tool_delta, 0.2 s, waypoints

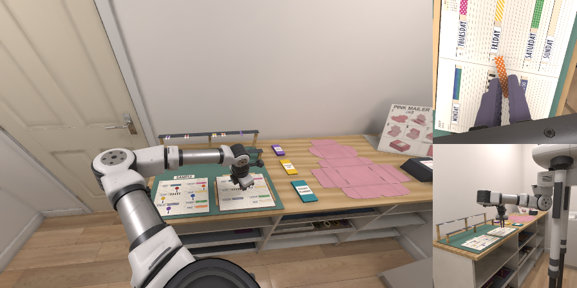R 122 571 396, 19 98 9, 46 0 -89, 10. Base. Camera 1477, 0 63 78, 100 0 0

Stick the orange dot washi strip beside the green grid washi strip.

R535546516495500519498 B500500500
